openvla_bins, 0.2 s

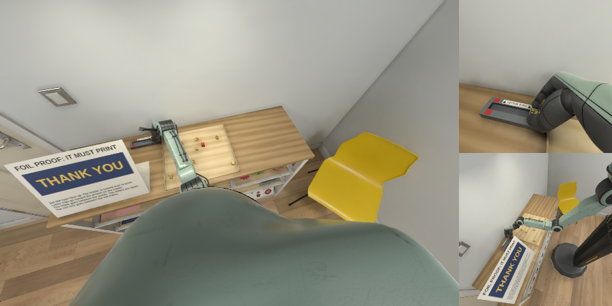R -456 -100 935, -53 53 66, -19 -83 52, 8, tips 20 36 149, 21 74 151, 8 53 78, -13 51 69. Base. Camera 791, 0 -52 -85

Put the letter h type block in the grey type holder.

139 123 119 128 125 126 31 128 125 128 127 132 128 128 128 128 128 128 128 128 128 128
